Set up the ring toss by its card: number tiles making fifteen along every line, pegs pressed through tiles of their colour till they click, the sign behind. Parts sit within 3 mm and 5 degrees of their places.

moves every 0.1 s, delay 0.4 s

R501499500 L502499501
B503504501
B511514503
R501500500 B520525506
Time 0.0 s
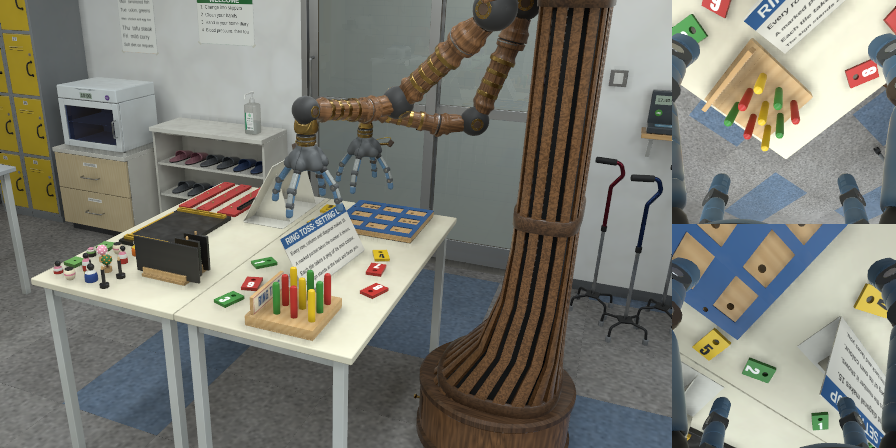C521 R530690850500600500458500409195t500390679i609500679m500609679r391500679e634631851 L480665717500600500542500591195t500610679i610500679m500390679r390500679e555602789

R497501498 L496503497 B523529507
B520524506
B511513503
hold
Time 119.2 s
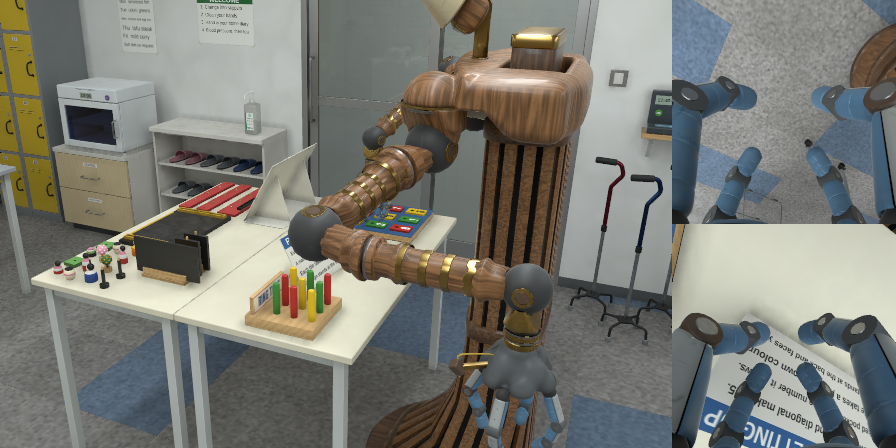C521 R532705790501600501435501424046t500467679i533500679m500533679r467500679e599588849 L579690483500600500420500560080t500549679i549500679m500450679r450500679e492618540

R470499444500506501500e434521474
R471499444500506501500e437520470
R471500443499505500500e440518466
R471500443499505500500e443517462
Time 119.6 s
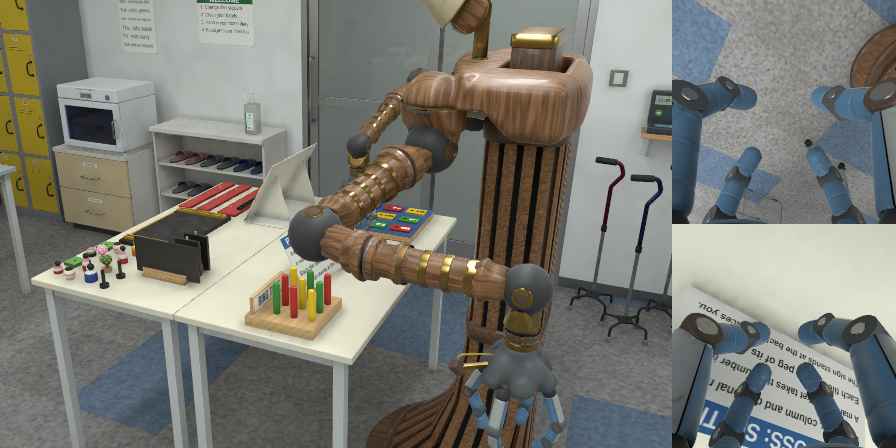C521 R518705765501600500429501430046t500467679i533500679m500533679r467500679e569599843 L579690483500600500420501560080t500549679i549500679m500450679r450500679e492618540

R471499444500505501500e446515458
R471499444500505501500e450514455
R471499443499505501500e454513452
R473500447499505501500e461512454
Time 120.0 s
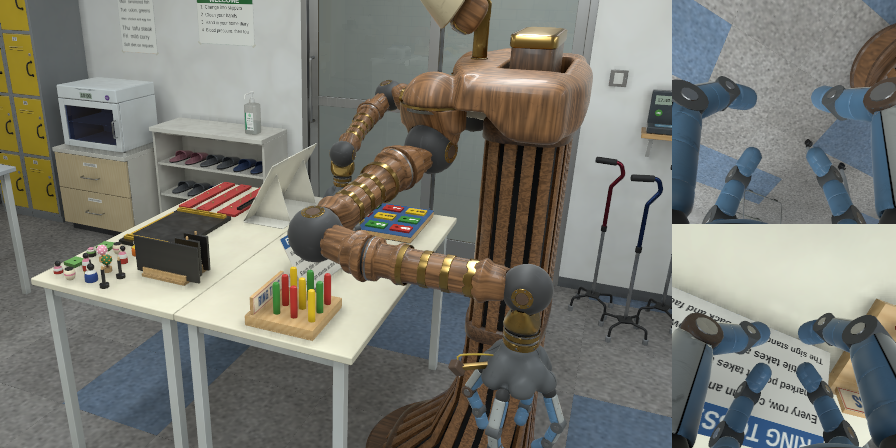C521 R504705739501600500423501436046t500467679i533500679m500533679r467500679e542607828 L579690483500600500420501560080t500549679i549500679m500450679r450500679e493618540

R476499453499505501500e468510457
R482499464499504501500e477505467
R488499477
R494499489
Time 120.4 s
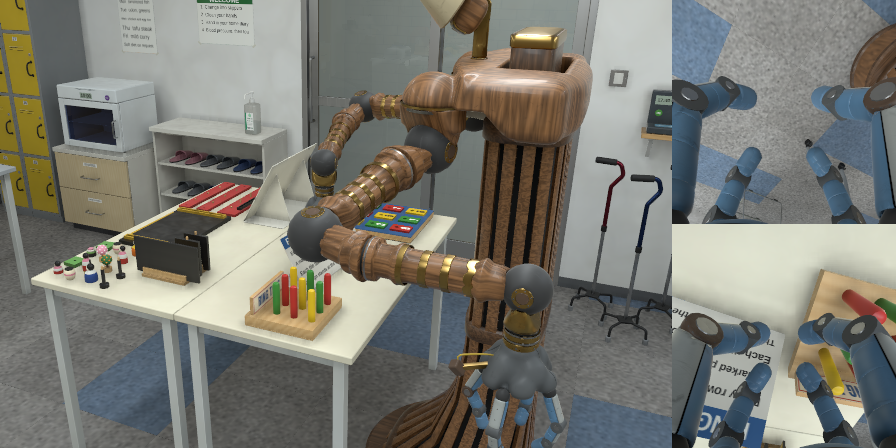C521 R490705714501600501418501443046t500467679i533500679m500533679r467500679e521612808 L579690483500600500420501560080t500549679i549500679m500450679r450500679e493618540

R499499497
hold
R501500501500501501500
hold
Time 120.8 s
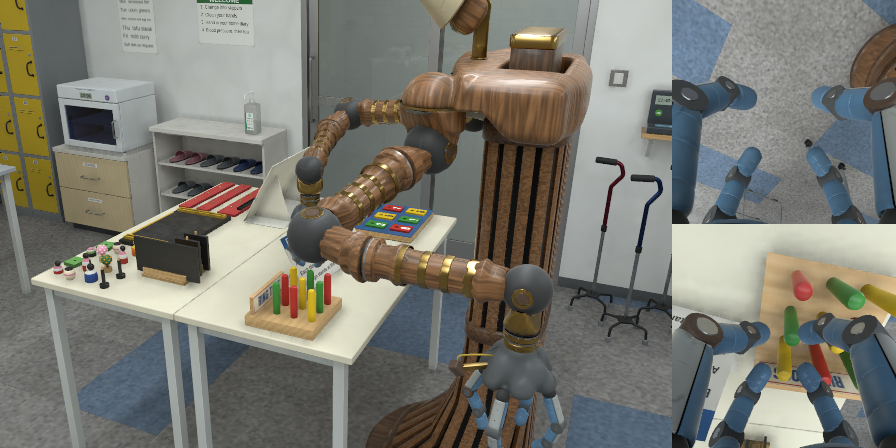C521 R483705700501600500415501447046t500467679i533500679m500533679r467500679e514614797 L579690483500600500420500560080t500549679i549500679m500450679r450500679e493618540

hold
R501511499t500505500i494500500m500494500r504500501
R502524499
R502528499t500506500i494500500m500494500r505500500
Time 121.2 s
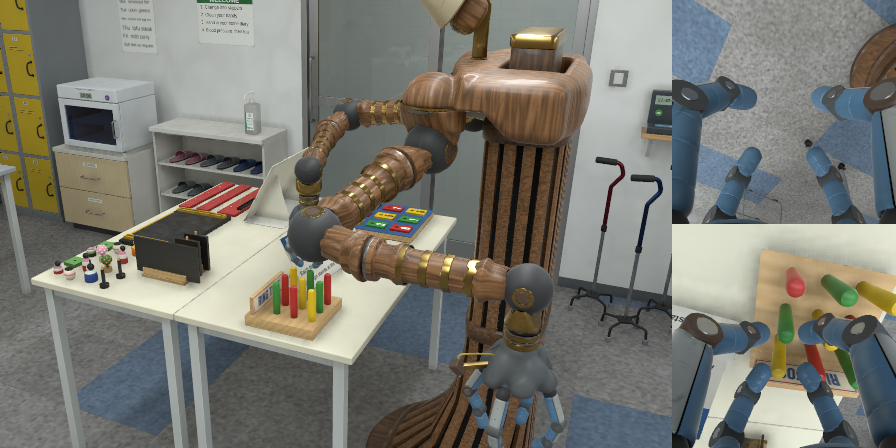C521 R482705700500600500415500447046t500467679i533500679m500533679r467500679e514614797 L579690483500600500420500560080t500549679i549500679m500450679r450500679e493618540

R501524499t500506500i494500500m500494500r506500500e499512494
R502517500t500506500i494500500m500494500r506500500
R501509500t500506499i494500499m500494499r506500499
Rt500506499i493500499m500493499r507500499
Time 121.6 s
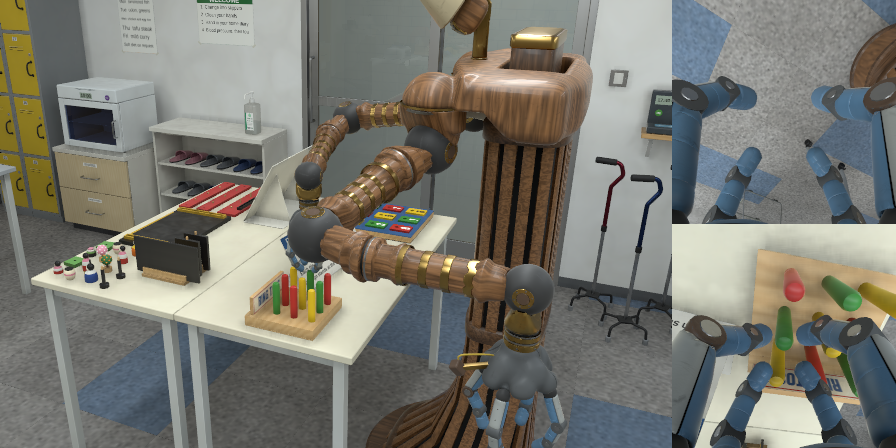C521 R482712699500600500415501447037t500472679i528500679m500528679r470500680e514619796 L579690483500600500420500560080t500549679i549500679m500450679r450500679e493618540

R501500501t500505500i494500500m500494500r506500500
Rt500499500i495500500m500498500r505500500
Rt500501499i498500499m500497498r502500499
Rt500509495i487500492m500486492r513500492
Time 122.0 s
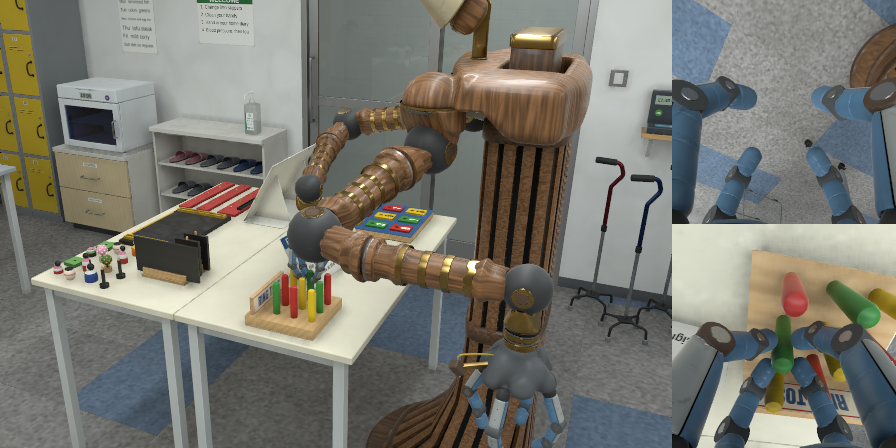C521 R482719699500600500415500447024t500479679i522500679m500522679r476500679e514621795 L579690483500600500420500560080t500549679i549500679m500450679r450500679e493618540

Rt500518490i476500484m500475484r524500484
Rt500522487i469500479m500469479r531500479
R502498500r530500480
R502492500i471500480
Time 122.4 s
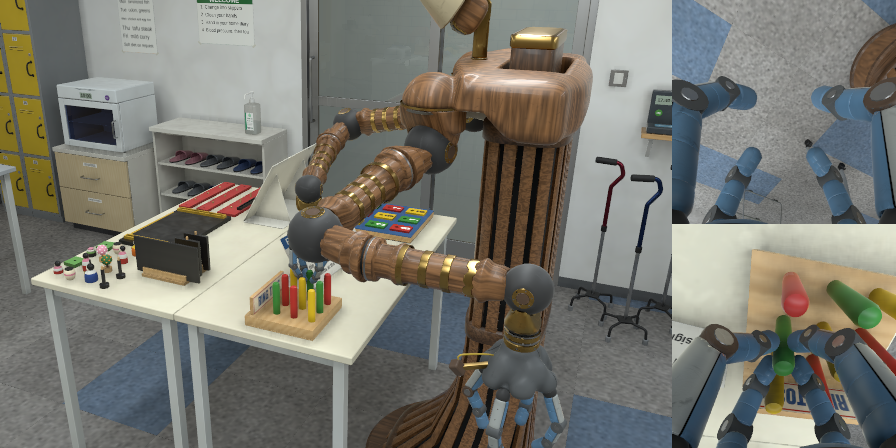C521 R482719699500600500415500447019t500480679i518500680m500519679r480500679e514622795 L579690483500600500420500560080t500549679i549500679m500450679r450500679e493618540

R501483501
R501471502e498483503
R503462505e500477508
R508458515e506475517
